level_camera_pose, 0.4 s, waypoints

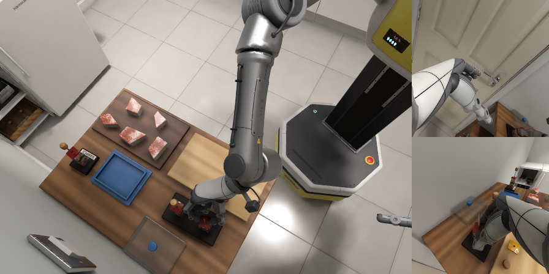R -39 747 95, -11 84 -53, -98 0 21, 13, tips 16 30 122, 18 71 124, 7 47 75, -11 44 67. L 338 594 20, -93 37 -7, -8 -2 100, 104, tips 9 10 133, 25 -112 135, 7 -113 135, -11 -113 131. Camera 834, -4 91 41, 100 5 0
R490687274489584447402500521013t500500500i500500500m500500500r500500500 L585648255407537493492498600104t500500500i500500500m500500500r500500500

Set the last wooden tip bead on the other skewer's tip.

R490687274475584452411500545000t500504499i500497499m500500497r500501497 L584648255407537493492498600104
